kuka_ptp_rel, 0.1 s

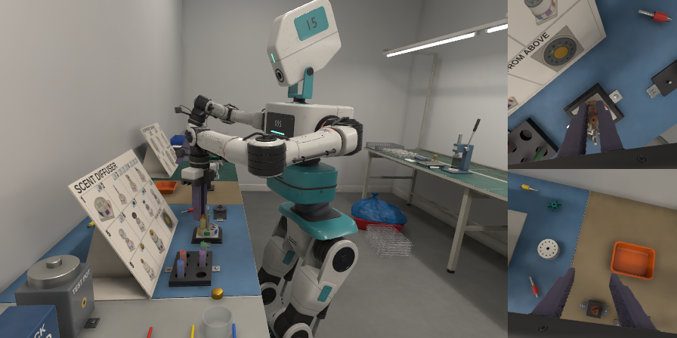R joints 93 74 -79 127 -102 91 65, 439 -328 179, 37 -9 -92, -22 -97 0, 60. L joints 84 19 -87 96 -96 92 30, 436 35 69, 0 -1 -100, -73 -68 1, 16. Torso joints 348. Base. Camera 641 918 449, -39 -89 -24, -92 39 5

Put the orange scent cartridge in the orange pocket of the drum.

L: PTP_REL {A1 -0.11, A2 -0.01, A3 -0.08, A4 -0.01, A5 -0.11, A6 -0.10, A7 0.01}
L: GRIP(0.0)
